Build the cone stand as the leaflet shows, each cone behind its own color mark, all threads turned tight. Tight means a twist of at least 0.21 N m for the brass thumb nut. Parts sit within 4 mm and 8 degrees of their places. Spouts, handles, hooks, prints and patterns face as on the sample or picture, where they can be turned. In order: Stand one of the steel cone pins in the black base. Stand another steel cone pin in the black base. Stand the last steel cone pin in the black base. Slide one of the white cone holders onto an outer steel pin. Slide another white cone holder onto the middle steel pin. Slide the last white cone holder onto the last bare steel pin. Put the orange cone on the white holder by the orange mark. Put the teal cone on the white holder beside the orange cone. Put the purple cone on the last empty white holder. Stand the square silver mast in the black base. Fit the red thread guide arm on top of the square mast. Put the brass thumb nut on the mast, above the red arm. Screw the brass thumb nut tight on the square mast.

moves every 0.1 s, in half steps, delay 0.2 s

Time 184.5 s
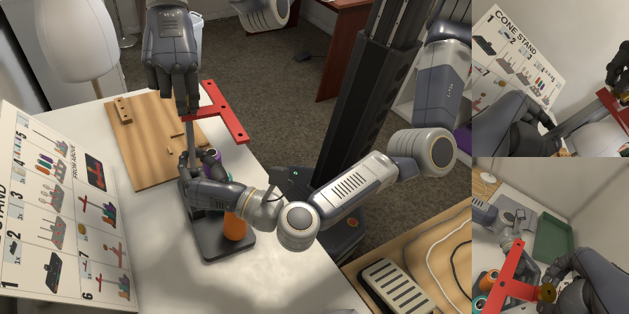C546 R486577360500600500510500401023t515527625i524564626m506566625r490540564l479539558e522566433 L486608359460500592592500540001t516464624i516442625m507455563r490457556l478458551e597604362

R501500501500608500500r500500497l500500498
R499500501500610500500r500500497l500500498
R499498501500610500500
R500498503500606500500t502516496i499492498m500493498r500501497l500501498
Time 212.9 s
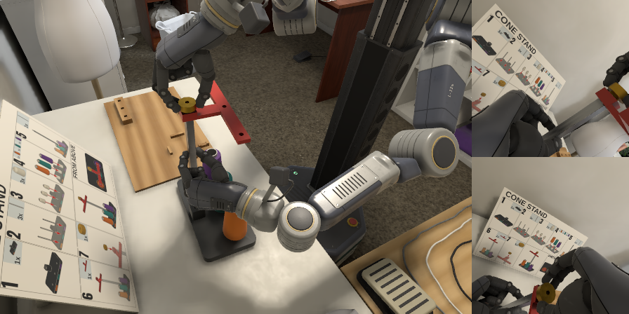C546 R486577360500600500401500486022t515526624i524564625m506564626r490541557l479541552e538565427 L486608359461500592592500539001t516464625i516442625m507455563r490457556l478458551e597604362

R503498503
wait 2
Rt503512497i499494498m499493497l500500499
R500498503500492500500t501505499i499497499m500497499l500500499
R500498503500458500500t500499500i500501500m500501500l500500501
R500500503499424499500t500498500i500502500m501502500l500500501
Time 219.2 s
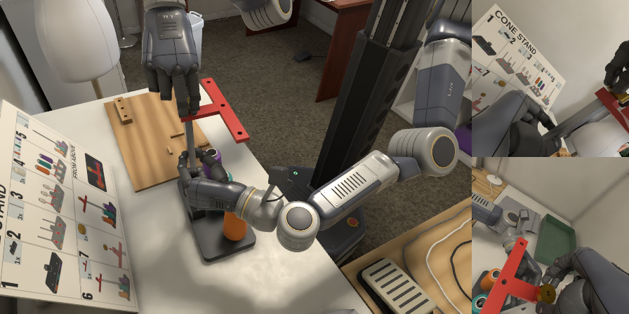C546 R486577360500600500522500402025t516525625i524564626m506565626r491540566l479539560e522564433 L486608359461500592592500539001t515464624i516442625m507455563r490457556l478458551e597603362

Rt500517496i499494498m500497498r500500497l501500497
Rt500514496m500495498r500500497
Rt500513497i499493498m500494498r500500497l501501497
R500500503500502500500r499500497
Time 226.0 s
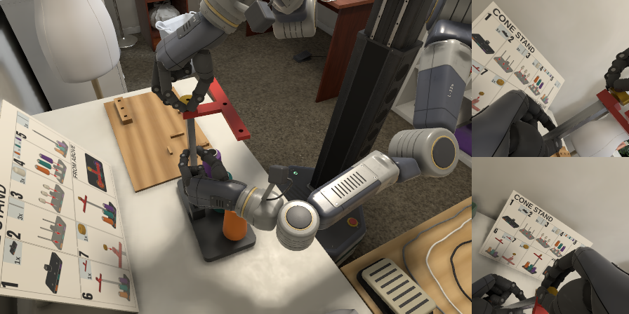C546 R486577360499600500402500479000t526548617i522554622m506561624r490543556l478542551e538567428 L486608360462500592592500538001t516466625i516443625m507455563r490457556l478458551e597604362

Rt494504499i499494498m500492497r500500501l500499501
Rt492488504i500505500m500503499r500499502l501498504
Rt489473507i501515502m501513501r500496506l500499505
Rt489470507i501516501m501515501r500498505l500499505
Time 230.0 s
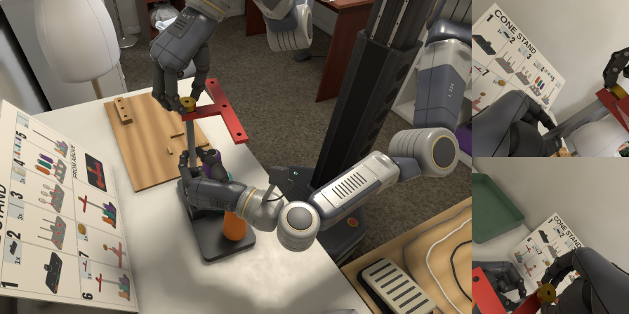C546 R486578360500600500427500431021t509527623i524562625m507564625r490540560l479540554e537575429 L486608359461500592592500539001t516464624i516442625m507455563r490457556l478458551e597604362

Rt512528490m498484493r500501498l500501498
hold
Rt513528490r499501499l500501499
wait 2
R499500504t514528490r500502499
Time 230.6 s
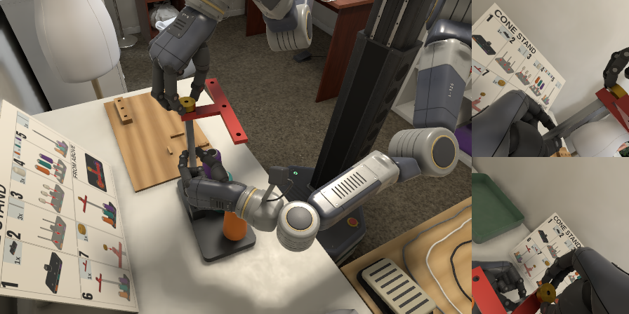C546 R486578360500600500427500431021t510527624i524563625m506564625r490541557l478541551e537575429 L486608359461500592592500539001t516464624i516442625m507455563r490457556l478458551e597604362

hold
hold
R502498504500520500500t512529489i497484494m500487494
R502498504500536500500
R501500501500528500500t512529489
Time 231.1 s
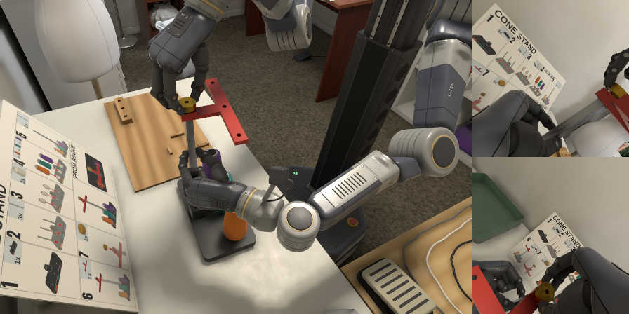C546 R485578361500600500427500431020t513527624i524564626m506561625r490543556l478542551e536575430 L486608359461500592592500539001t516464624i516442625m507455563r490457556l478458551e597604362

hold
R503498503
Rt514529489
Rt511523493i498487496m499490496
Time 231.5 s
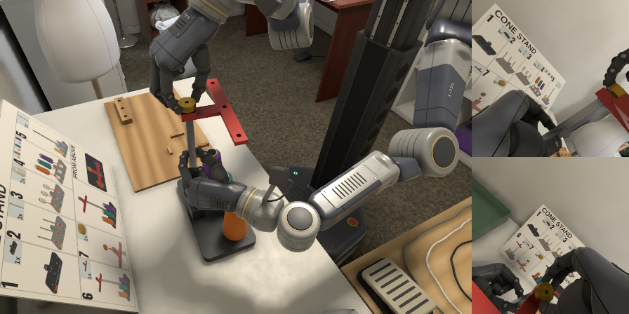C546 R485578361500600500417500445020t512528624i524564625m506561624r490543556l478542551e537574429 L486608359461500592592500539001t516464624i516442625m507455563r490457556l478458551e597604362

Rt504508499i499496499m500497499
Rt500499500i500501500m500501500
Rt500498500i499502500m500502500
Rt501497500i499503500m500502500
R500500503t501496500i500504500m500503500
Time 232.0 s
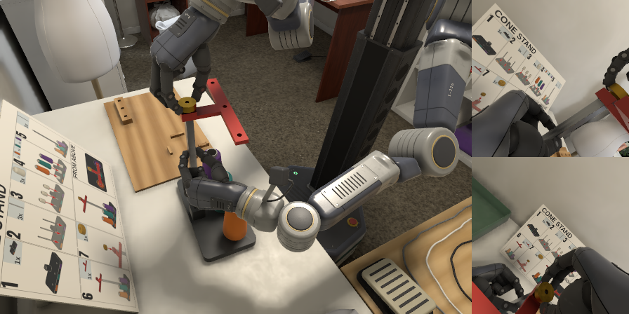C546 R485577361500600500417500445023t510526624i524565626m506563625r490543556l478542551e537574429 L486608359461500592592500539001t516464624i516442625m507455563r490457556l478458551e597604362

Rt503490500i500511500m500513500r500498503l500499501
Rt503493500i500509499m500514499r500497504l500498505
Rt503496500m500508500r500500505l500499504
Ri500501500r500499503
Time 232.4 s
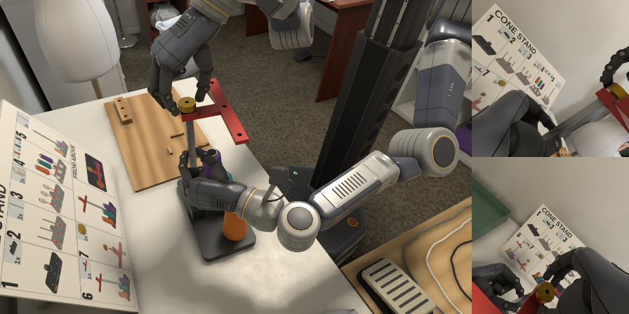C546 R486577361500600500416500445039t512519624i524574626m506572625r490542558l478541552e537574429 L486608359461500592592500539001t516464624i516442625m507455563r490457556l478458551e597604362

R499494504r500500502l501500502
R499474504r500500502
R499452510500498500500r500500502l500500502
R497450537500486500500r500500502l500500502
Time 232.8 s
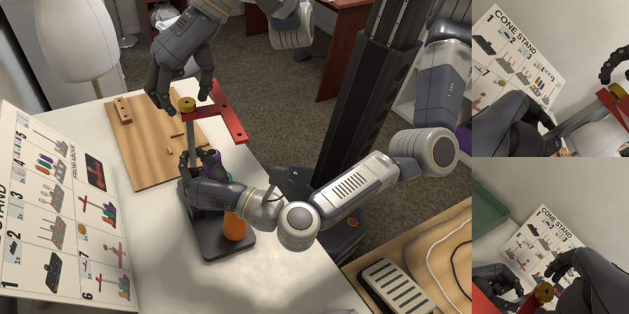C546 R485577361500600500416500445045t514517624i524577625m506577625r490541562l478540556e537574429 L486608359461500592592500539001t516464624i516442625m507455563r490457556l478458551e597604362

R494462564500474500500r500500502 Li505528486
R492480581500468500500r500500502e493530507
R493492587500466500500l500500501e492532509
R493498587500464500500r500499501
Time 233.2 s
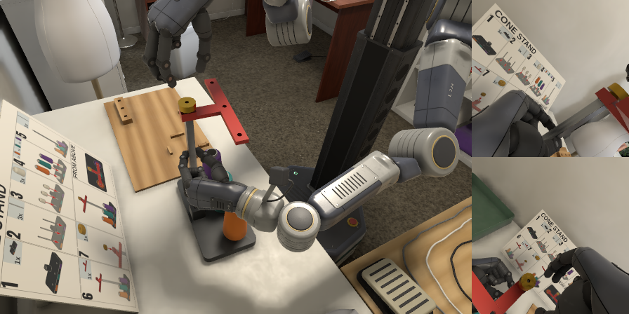C546 R485567370499600500424500435045t515517624i524576626m506577625r490541565l478540558e536572429 L486608359461500592592500539001t516464624i516442625m507455563r490457556l478458551e597604362

R491498586501464499500
R491498586501466499500l501499501
R492496584500468500500e486498504
R492496573501472499500e526468483
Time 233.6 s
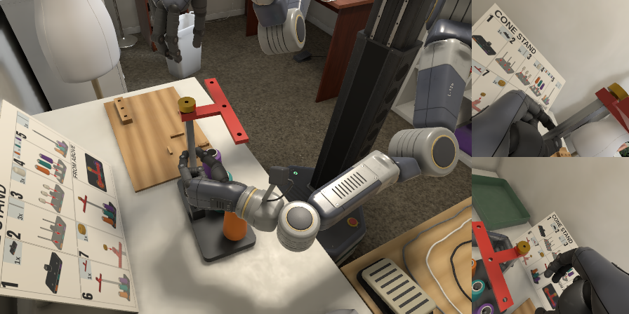C546 R483567388499600500444499417045t515517624i524576626m506577625r490540566l478540559e533579431 L486608359461500592592500539001t516464624i516442625m507455563r490457556l478458551e597604362

R495498554501478499500e548446473
R502500528503486500500e534460482
R502500510
hold
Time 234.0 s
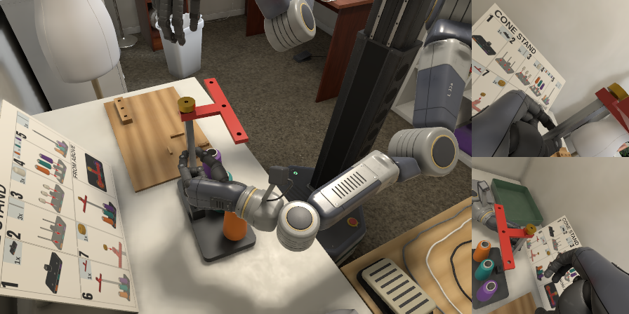C546 R482566402500600499461499408044t515517624i524576626m506577625r490540566l479539560e537574429 L486608359461500592592500539001t516464624i516442625m507455563r490457556l478458551e597604362

R499500501500500500500
hold
L500504503
L500502503t499477490i504522490
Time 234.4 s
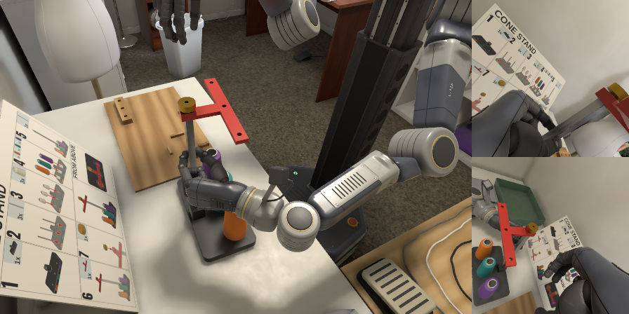C546 R482566402500600500462500408044t515517624i524576626m506577625r490540566l479539560e538572428 L486608359461500592592500539001t516464624i516442625m507455563r490457556l478458551e597604362

Lt499492498i501508498
L501502501t500501500i500499500
Lt500502500i500498500
Lt500503500i500497500
Lt500503500i500496500
Lt499511500i499490500m500502503r500502504l500502504
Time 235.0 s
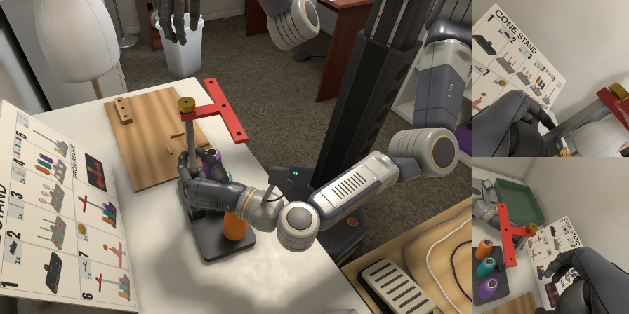C546 R482566402500600500462500408044t515517624i524576626m506577625r490540566l479539560e538572428 L486608359461501592592499539005t516467625i516439625m507455563r490457556l478458551e597604362

L502496504t499509500i499492500m500501503r500501504l500501503
Lm500501507r500502507l501502505
Lm500500506l500500503
Lm500500506r500500503l500500503
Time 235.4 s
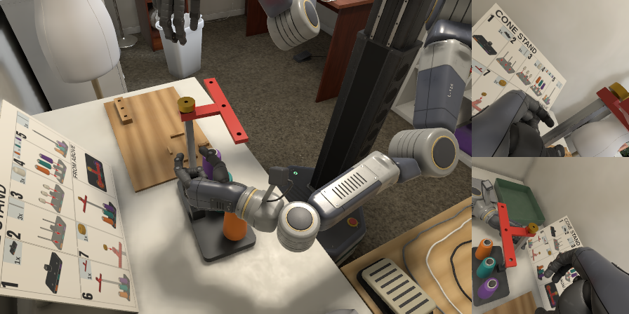C546 R482566402500600500462500408044t515517624i524576626m506577625r490540566l479539560e538572428 L486608359461501592592499539016t515475625i515431626m507456565r490459559l478460554e598604362

Lm500501503r500500502l500500502
L503498500m500500502r500500502
L512498481m499500502l500500501
L524498457r500500501l501500501
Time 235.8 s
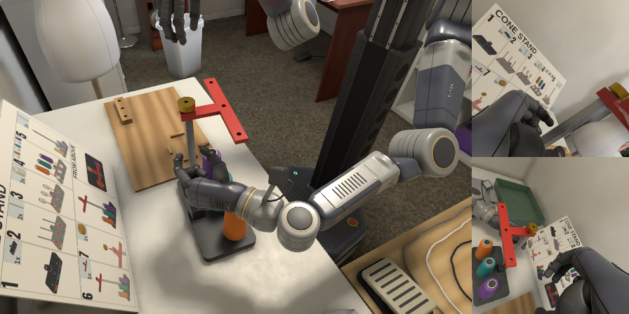C546 R482566402500600500462500408044t515517624i524576626m506577625r490540566l479539560e538572428 L486608359461501592592499539019t515477625i515429626m507457573r490460564l478460558e598604362

L546496448r500500501
L569498449
R502498504 L585498455l500501501e549498484
L587498465e554500487
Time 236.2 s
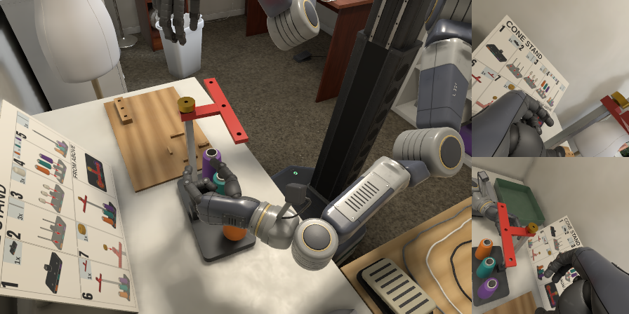C546 R482566402500600500462500408044t515517624i524576626m506577625r490540566l479539560e538572428 L493608349460501592592499540019t515477625i515429626m506457574r490460566l479460559e599602360

L576498474
L558498482500502500500
L531498492
L508498499
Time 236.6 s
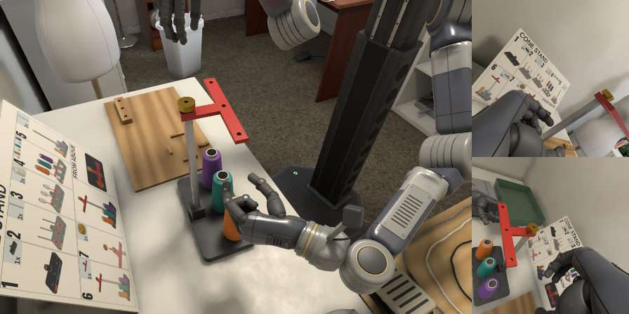C546 R482566402500600500462500408044t515517624i524576626m506577625r490540566l479539560e538572428 L511608342460501592592499540019t515477625i515429626m506457574r490460566l479461560e611603358

hold
hold
hold
hold
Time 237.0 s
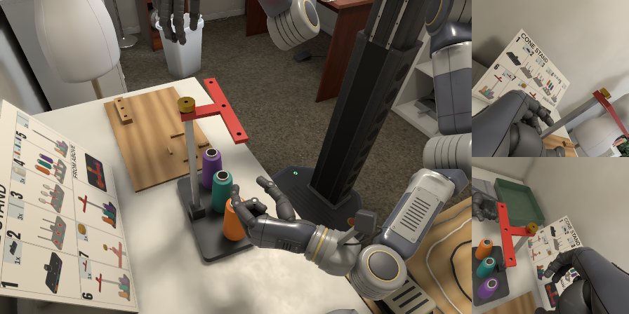C546 R482566402500600500462500408044t515517624i524576626m506577625r490540566l479539560e538572428 L513608341461501592592499539019t515477625i515429626m506457574r490460566l479461560e613603358

hold
hold
hold
hold
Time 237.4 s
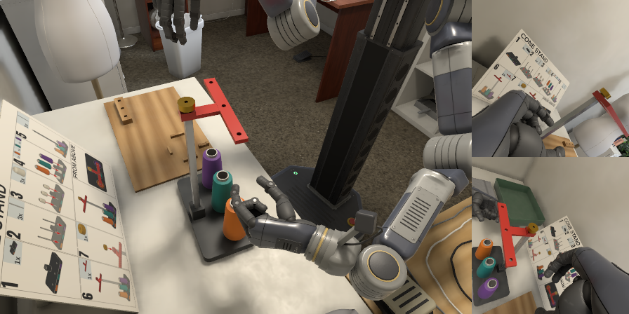C546 R482566402500600500462500408044t515517624i524576626m506577625r490540566l479539560e538572428 L513608341461501592592499539019t515477625i515429626m506457574r490460566l479461560e613603358

hold
hold
hold
hold
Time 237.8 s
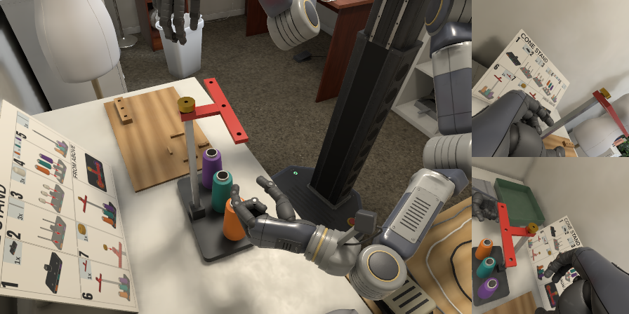C546 R482566402500600500462500408044t515517624i524576626m506577625r490540566l479539560e538572428 L513608341461501592592499539019t515477625i515429626m506457574r490460566l479461560e613603358

done
